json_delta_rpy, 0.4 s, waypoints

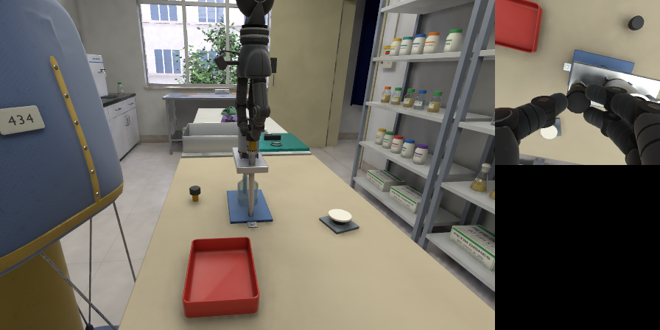R 507 190 239, 1 0 -100, -48 88 -1, 19, tips 0 -23 175, 15 18 177, -15 19 177. Base. Camera 626 -398 368, -20 92 -34, 97 22 2

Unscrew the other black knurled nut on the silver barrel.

{"arm": {"position": {"x": 0.2, "y": 0.8, "z": 0.2}, "rotation": {"roll": 0.1, "pitch": 0.2, "yaw": 45.5}, "grip": 0.03, "thumb": {"thumb_x": 0.0, "thumb_y": 23.4, "thumb_z": -10.6}, "index": {"index_x": 0.0, "index_y": -15.5, "index_z": -6.7}, "middle": {"middle_x": 0.0, "middle_y": -17.5, "middle_z": -6.8}}}
